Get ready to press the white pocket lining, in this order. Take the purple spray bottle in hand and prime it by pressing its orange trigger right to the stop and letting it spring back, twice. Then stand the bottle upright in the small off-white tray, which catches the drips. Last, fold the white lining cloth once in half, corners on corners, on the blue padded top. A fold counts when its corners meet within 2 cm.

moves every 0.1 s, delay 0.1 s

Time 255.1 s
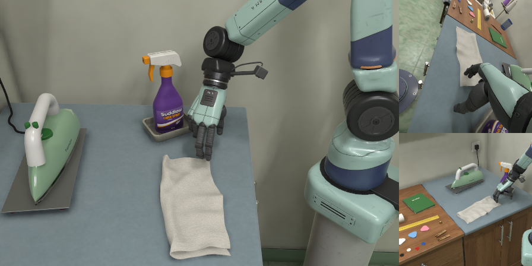C535 R509647451503600507461507408084t515498624i524596625m506596625r490540566l479539559e576526450

Rt553573468i503541476m499544487r494547553l492520540
Rt519582454i502531479m498542482r490592535l481562538
Rt488565460i501517486m499526484r489595503l480582512
Rt479538476i500505494m499511491r499564478l484563490
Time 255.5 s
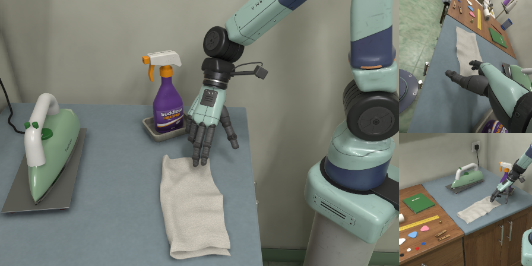C535 R509647451503600507462507408055t578566598i527636605m505638616r483580620l473556599e576526450

Rt486513493i500501499m500501498l495526486
Rt495498505i501493507m500475515r503497502
Rt494489513i502485513m500420512r504447521l502481511
Rt486482517i502474518m501396473r507403498l513438509
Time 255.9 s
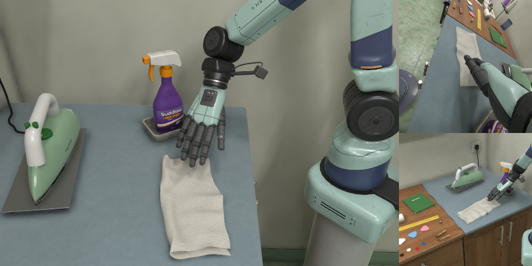C535 R509647451502600507462507408020t557601578i527637604m505634617r482638604l458617590e576526450

Rt479482514i502479513m501420445r508407457l520421476
Rt481486508i501486508m501467448r505446441l516440457
Rt488493503i500493504l509478456
Rt495497500m500500493l503499482
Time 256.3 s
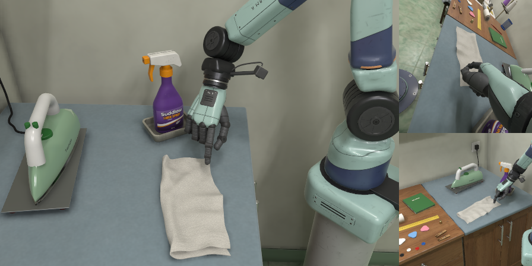C535 R509647451502600507462507408000t535581594i529613620m506539571r490537568l477536567e576526450

Rt499498500m500501495r500501494l501500494
Rt505493506i500499500l501500499
Rt505487513
Rt502486514m500500499
